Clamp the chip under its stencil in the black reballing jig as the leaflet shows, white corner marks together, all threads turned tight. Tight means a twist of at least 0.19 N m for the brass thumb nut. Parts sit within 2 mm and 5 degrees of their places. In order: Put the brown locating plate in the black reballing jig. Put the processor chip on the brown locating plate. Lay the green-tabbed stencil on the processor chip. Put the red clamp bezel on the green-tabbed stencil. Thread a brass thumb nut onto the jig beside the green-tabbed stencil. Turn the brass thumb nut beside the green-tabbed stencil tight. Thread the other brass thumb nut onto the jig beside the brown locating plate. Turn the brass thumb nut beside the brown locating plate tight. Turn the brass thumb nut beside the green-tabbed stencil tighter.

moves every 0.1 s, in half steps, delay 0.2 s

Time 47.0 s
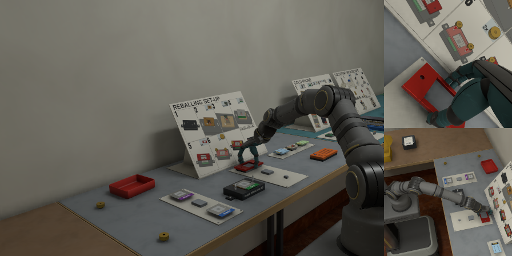C513 R550617587500600500430500572054t513506605i518572605m503572605e597546501

Rt500513500i499493500m500498500
R500496500m500497500
R500478500t501511499i500492499m500496499
R498456496
R494434477
R489426449i500493500
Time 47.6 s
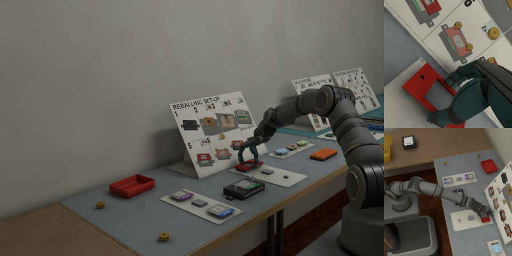C513 R550616587500600500430500572052t513507605i518571605m503572605e597546501

R482442410
R475466378
R472488357
R469496348
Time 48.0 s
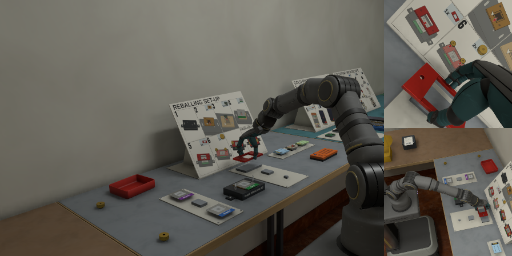C513 R547605576500600500430499572052t513507604i518571605m503572605e597535491

R469500345
R470500346
R472502354
R475504371
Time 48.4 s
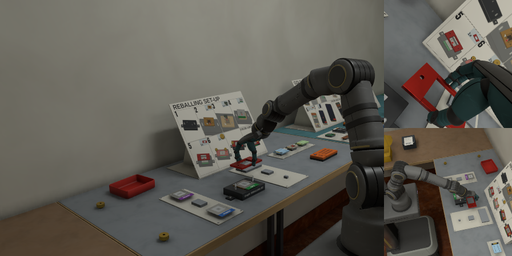C513 R542605552499600501430499572052t513507604i518571605m503572605e597524474

R482514403
R487520435
R494520467
hold
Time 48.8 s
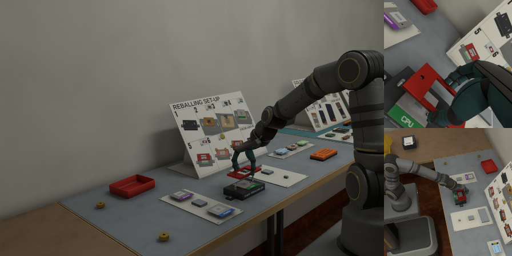C513 R539606536500600501430499572052t513507604i518571605m503572605e597521463

hold
hold
hold
hold
hold
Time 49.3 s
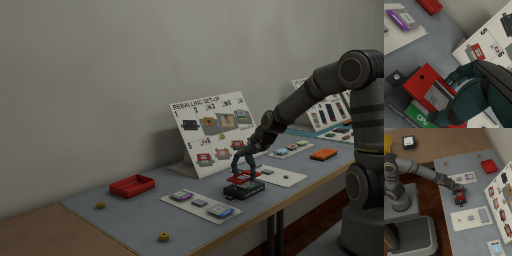C513 R538608533500600500430500572052t513507604i518571605m503572605e597520461

R499500502
hold
hold
R501500503
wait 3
R500508500499500502500
R501516498
R501524498498498503500
R500526500
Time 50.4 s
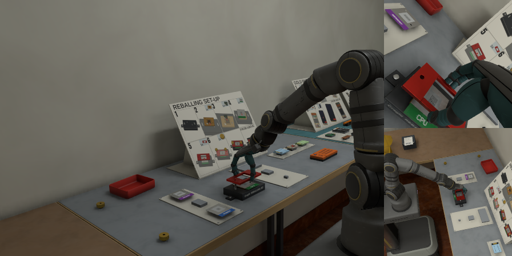C513 R538608533500600500430500572052t513507604i518571605m503572605e597521461

hold
R500510500t499511499
hold
hold
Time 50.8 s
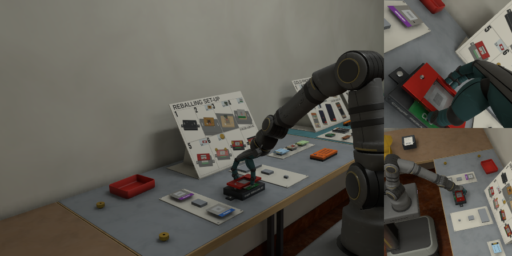C513 R538612533498600499430499571052t513507604i518571605m503572605e597521464

hold
R499502502
R499504502
hold
hold
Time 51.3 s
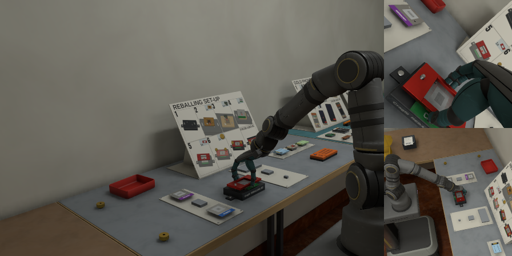C513 R538613532498600499430499571052t512507604i518571605m503572605e597521464

hold
R500502500t500506500i500496500m500498500
Rt500500501i500499500m500499500
Rt500499500i500501500m500501500
Rt500498500i500502500m500502500
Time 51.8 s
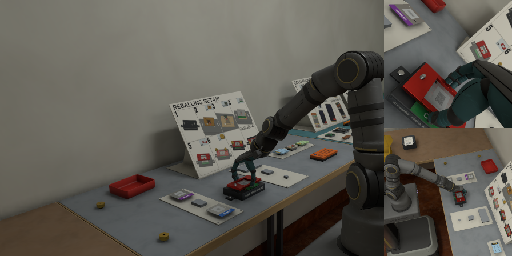C513 R538613533498600499430499571052t512507604i518571605m503572605e597521465

Rt500498500i500503500m500503500
Rt500497500i500503500m500503500
Rt500496500i500503500
hold
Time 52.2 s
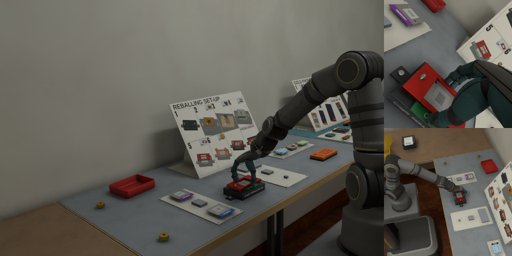C513 R538613532498600499430500571056t512505605i518574605m503574605e597521464

R497484498500498500500
R491454492500494500500t500498499
R471438468500476500500
R438446431500448500500t501500500
